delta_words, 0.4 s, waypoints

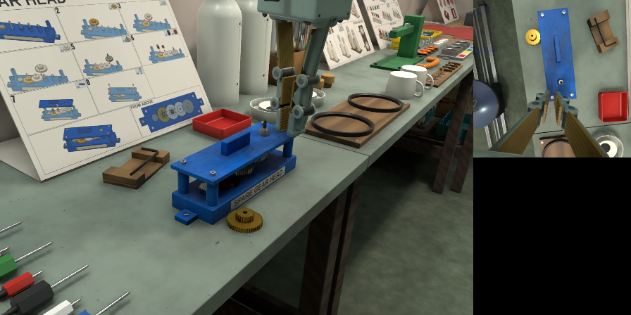R 99 240 669, 0 100 0, -63 0 77, 14. Base. Camera 331, 2 42 91, 100 -4 0

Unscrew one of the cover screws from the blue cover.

R left 1 cw 37 B500500500
